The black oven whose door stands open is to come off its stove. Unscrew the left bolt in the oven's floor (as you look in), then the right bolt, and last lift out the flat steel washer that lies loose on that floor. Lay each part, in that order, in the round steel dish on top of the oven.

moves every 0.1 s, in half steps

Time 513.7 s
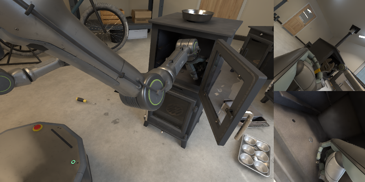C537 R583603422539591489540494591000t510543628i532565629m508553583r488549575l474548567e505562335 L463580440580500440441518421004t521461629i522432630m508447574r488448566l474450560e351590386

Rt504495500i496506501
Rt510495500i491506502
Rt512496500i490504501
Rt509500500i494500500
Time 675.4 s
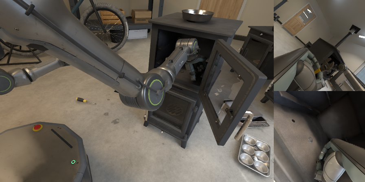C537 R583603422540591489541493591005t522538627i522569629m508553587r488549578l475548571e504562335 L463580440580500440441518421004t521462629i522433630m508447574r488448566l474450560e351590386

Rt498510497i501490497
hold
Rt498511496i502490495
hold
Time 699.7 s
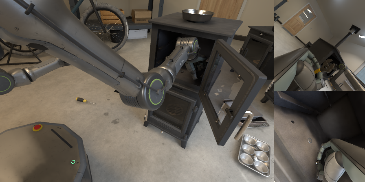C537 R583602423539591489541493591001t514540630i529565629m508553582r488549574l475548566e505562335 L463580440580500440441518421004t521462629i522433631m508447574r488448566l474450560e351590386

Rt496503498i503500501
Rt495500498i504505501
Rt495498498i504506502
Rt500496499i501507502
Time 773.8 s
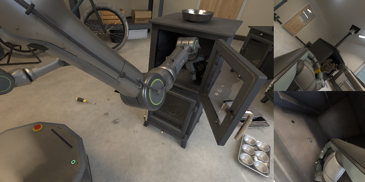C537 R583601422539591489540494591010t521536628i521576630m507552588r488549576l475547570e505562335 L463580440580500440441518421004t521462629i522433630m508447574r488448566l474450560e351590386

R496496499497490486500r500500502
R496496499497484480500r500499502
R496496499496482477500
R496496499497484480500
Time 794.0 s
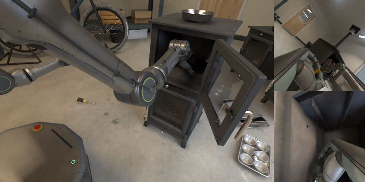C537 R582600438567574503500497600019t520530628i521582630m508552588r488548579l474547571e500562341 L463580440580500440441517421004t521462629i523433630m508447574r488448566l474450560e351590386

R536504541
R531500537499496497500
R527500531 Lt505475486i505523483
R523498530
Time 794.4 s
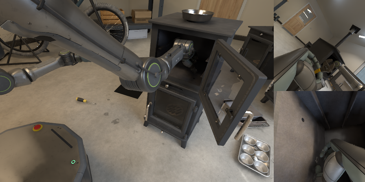C537 R587601445568573504497498600019t520530628i521582630m508552588r488548579l474547571e504555349 L463580440580500440441517421004t521462629i522433630m508447574r488448566l474450560e351590386

hold
R507498511
hold
hold
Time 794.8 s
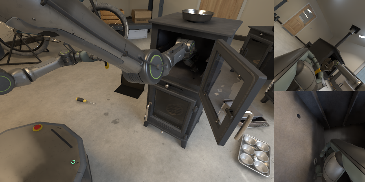C537 R590601447568573504497498600019t520530628i521582630m508552588r488548579l474547571e505552353 L463580440580500440441518421004t523462629i522433630m508447574r488448566l474450560e351590386

hold
hold
R495500496
R492502493502500501500
hold
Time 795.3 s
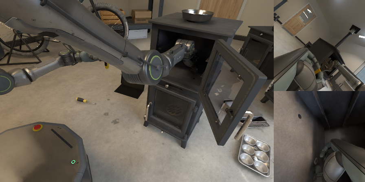C537 R589601447568573504496497600019t520530628i521582630m508552588r488548579l474547571e505552352 L463580440580500440441518421004t523462629i522433630m508447574r488448566l474450560e351590386

hold
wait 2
R498498499 Lt502475485
R498502499
R498506499
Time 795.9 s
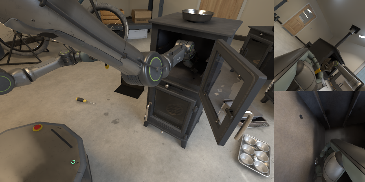C537 R589602446568573505497497600019t520530628i521582630m508552588r488548579l474547571e505553351 L463580440580500440441518421004t522462629i522433630m508447574r488448566l474450560e351590386

R496508499
R496510499
R498510499
R498510499
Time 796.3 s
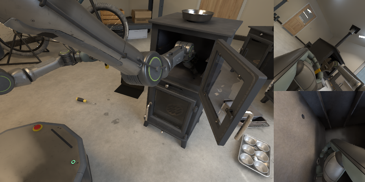C537 R589603446568573505497497600019t519530627i521582630m508552588r488548579l474547571e504553352 L463580439580500440441518421004t522462629i522433630m508447574r488448566l474450560e351590386

R498496499
Ri499501500
Rt502499501
hold
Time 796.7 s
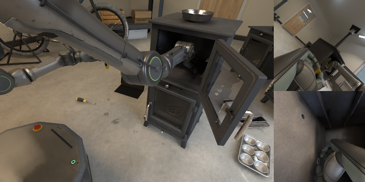C537 R589603447568573505496497600019t519530628i520582629m508552588r488548579l474547571e505553352 L463580440580500440441517421004t522462629i522433630m508447574r488448566l474450560e351590386

Rt502499501
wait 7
Rt501502501i500498500
Rt501505500i501495500
hold
Ri501495500
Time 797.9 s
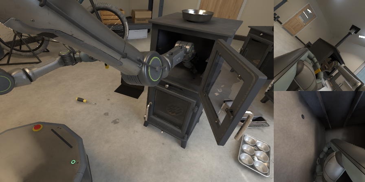C537 R589603446568573504497497600014t520534628i521578630m508552588r488548579l474547571e504553352 L463580439580500440441518421004t522462629i522433630m508447574r488448566l474450560e351590386

Ri500495500
Ri500495500 Lt501475485
Rt500502500i500495500
Rt501503500i501495500
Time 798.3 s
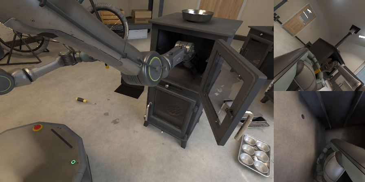C537 R589603446568573504497497600009t520535628i521573630m508552588r488548579l474547571e504553352 L463580440580500440441518421004t522462629i522433630m508447574r488448566l474450560e351590386

Rt501503500i501495500
Rt500501500i500498500
Rt500501499i500498498r500500499l500500499
Rt501504498i501496497m500500496r500500497l501500497
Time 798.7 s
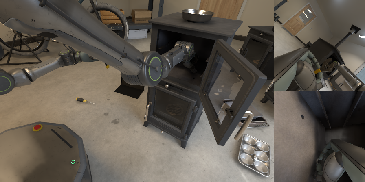C537 R589603447568573505497497600007t520536628i521571630m508552588r488548578l474547570e504553352 L463580440580500440441518421004t521462629i522433630m508447574r488448566l474450560e351590386

Rr500500496
Rt501505499i501494498m500500496l501501497
Rm500500496r500500497l501501497
Rm500500496r500500497l501501497
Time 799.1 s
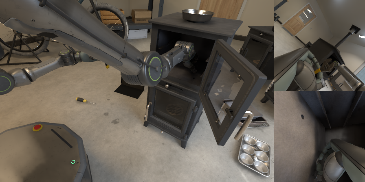C537 R589603447568573505497497600007t520536628i521571630m508552582r489548574l475548566e504553352 L463580440580500440441518421004t521462629i522433630m508447574r488448566l474450560e351590386

Rm500500496r500500497l500500497
Rt501505498m500500496r500501497l500500497
Rr500501497
Rm500501497r499501497l500501497
hold
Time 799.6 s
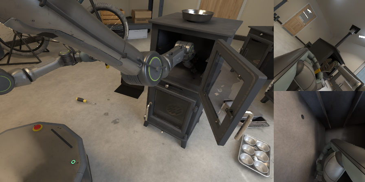C537 R589603447568573505497497600007t520536628i521571630m508553576r488549569l475548562e504553352 L463580440580500440441518421004t521462629i522433630m508447574r488448566l474450560e351590386

Rm500501498r499501498
Rl500501499
hold
Rr500502499
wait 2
R498494499
R499490497
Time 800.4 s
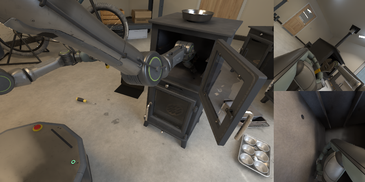C537 R589603446568573505497497600008t520536628i521570630m508553575r488551567l474550561e504553352 L463580440580500440441518421004t521462629i522433630m508447574r488448566l474450560e351590386

R497486497t501504498i501496497
R495482492t501503499i501497498m500500501r500500501l501500501
R488482487t500502499m500499503r500499503l501499503
R486484482i500497499m500499504r500499503
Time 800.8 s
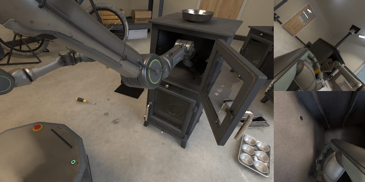C537 R588601445568573505496497600007t521536628i522571630m508553577r488550569l475549562e504554350 L463580440580500440441518421004t521462629i522433630m508447574r488448566l474450560e351590386

R487488484m500499504r500499503l500499503
hold
hold
hold
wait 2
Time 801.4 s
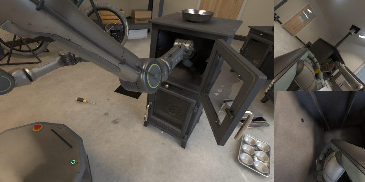C537 R587600444568573505496497600007t521536628i521570630m508552580r488550571l474548565e504556348 L463580440580500440441518421004t521462629i522433630m508447574r488448566l474450560e351590386

R483494483499504502500
R468490466501506503500
R455488451503508503500
R447484442505508504500
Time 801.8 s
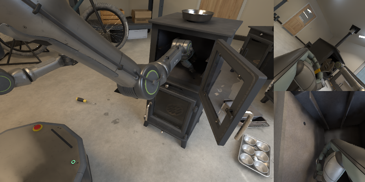C537 R583599440567574503499497600007t521536628i521570630m508552580r488550571l474548565e501561343 L463580440580500440441518421004t521462629i522433630m508447574r488448566l474450560e351590386

R441484435506510507500
R436482431509514510500t500504498i501496498
R430480426512518513500m500501499r500500499l501500499
R423478422515522516500m500501498r500501498l501501498
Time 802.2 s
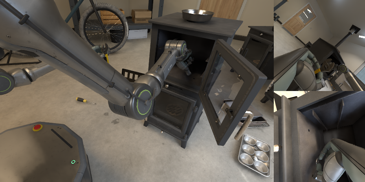C537 R573597429564577503506492600007t521536628i522571630m508552580r488550571l474548564e496570332 L463580440580500440441518421004t521462629i522433630m508447574r488448566l474450560e351590386

R418470418519524518500t500505498i501495498m500501497r500501497
R416462417519526518500m500501497r500501497l500501498
R419446420521526519500l500501498
R420432425521528517500m500500498r499501498
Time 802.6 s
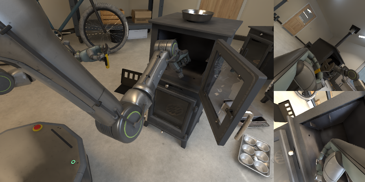C537 R560592416557582503520483596008t520536628i522571630m508554576r488551568l474550562e488578319 L463580439580500440441518421004t521462629i522433630m508447574r488448566l474450560e351590386

R422418430520528514500
R426408436520528514500
R438392449519524512500
R454376463518520509500
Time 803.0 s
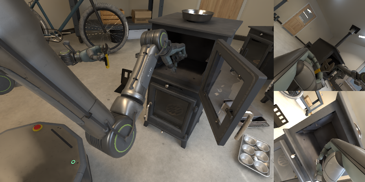C537 R548579406551586506535473590008t520537628i522571630m508553575r488551567l474550561e484581313 L463580440580500440441518421004t521462629i522433630m508447574r488448566l474450560e351590386

R472362479515516506500
R486354492511514504500
R494350500510510502500 Lt501475485
R499346504508510501500
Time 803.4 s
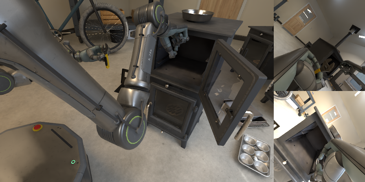C537 R545557404549587509543467584008t520537628i522571630m508553575r488551567l474550561e493575317 L463580440580500440441518421004t521462629i522433630m508447574r488448566l474450560e351590386

R498346506510508502500
R500344506510508502500
R500346506511508500500
R505348510508510501500
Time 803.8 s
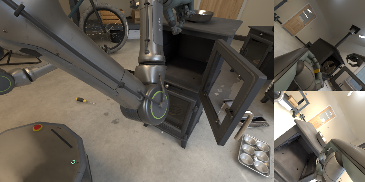C537 R545534405549586511546463580008t520537628i522571630m508553575r488551567l474550561e508563326 L463580440580500440441518421004t518461628i522432631m508447574r488448566l474450560e351590386

R519360524506512502500t501504498
R537378544499516504500t500503499i500497498m500500501r500499501l500499501
R561416566493520508500t500502499m500499503r500499502l501499502
R576450582486522510500m500499504r500499503l501499503
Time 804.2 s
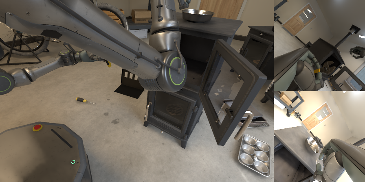C537 R550514410548587509553463576007t520536628i521571630m508553576r488550568l474549562e518546340 L463580439580500440441518421004t518461628i522432631m508447574r488448566l474450560e351590386

R587480593482524513500t500503499
R592496597481522512500i501496498
R590502596481522510500t501504498
R589506592482522508500i501495498m500501499r500500499l500500499
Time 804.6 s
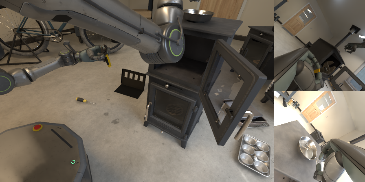C537 R565512424541591493565476572007t520536628i522570630m508552579r488550570l474549564e517533356 L463580440580500440441517421004t518461628i522432631m508447574r488448566l474450560e351590386

R578514581482520508500t501505498m500501497r500501497l500500498 Lt505476486
R568524569485518507500t500505498l500501498
R551536551489516507500t500505498i501495498m500500498l500501498
R538546536492514505500m500500499r500501498
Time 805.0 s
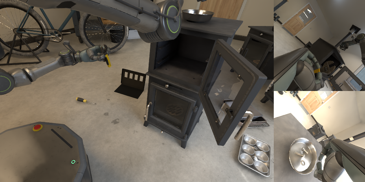C537 R576515436534592480574487566000t521541626i522565628m508553576r488551568l474550562e516522368 L463580440580500441441517421004t518461628i522432631m508447574r488448566l474450560e351590386

R525548520494510504500t500500502i500500502m499499512r500497511l501497509
R514536509t500502502i500498502
Rt500503502i500497502l501498508
Rt499505500m500500503
